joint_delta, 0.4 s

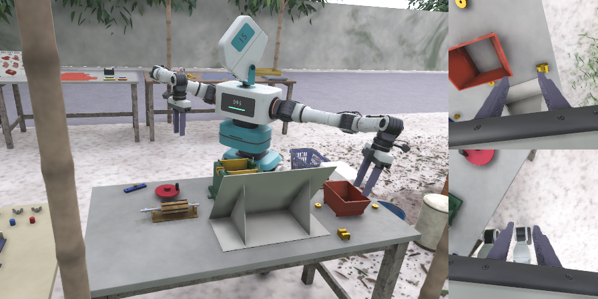R joints 118 43 -98 110 -67 94 79, 400 -169 214, 0 0 -100, -22 -97 0, 40. L joints 127 89 -107 55 91 -106 -84, 329 693 176, 13 -16 -98, 78 62 0, 60. Torso joints 291. Base. Camera 1543 856 748, -77 -51 -37, -57 82 5

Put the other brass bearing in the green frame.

R500500500499500500500500 L482490490491519523507500 B500500500
